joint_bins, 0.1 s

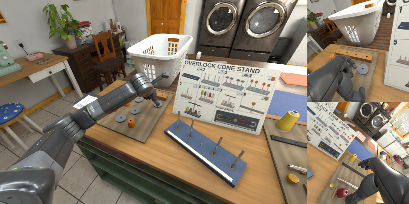R joints 109 66 -69 110 -99 92 -138, 469 -315 1115, 0 0 -100, 100 0 0, 96, tips 15 -12 123, 21 106 124, 4 106 125, -13 107 122, -28 104 102. L joints 61 45 -48 98 34 -83 87, 613 270 902, 25 -28 -93, -75 -66 0, 39, tips 15 -10 114, 15 -84 115, 6 -43 74, -10 -40 66, -21 -39 60. Torso joints 239. Base. Head 25 35. Camera 118 37 1338, 69 35 -63, 43 -90 -4

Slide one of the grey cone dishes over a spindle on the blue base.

128 128 128 128 128 128 128 255 128 128 128 128 128 128 128 128 128 128 128 128 128 128 128 128 121 128 116 118 130 137 103 128 128 128 128 128 128 128 128 128 128 128 128 128 128 128 128 128 128 128 128 128
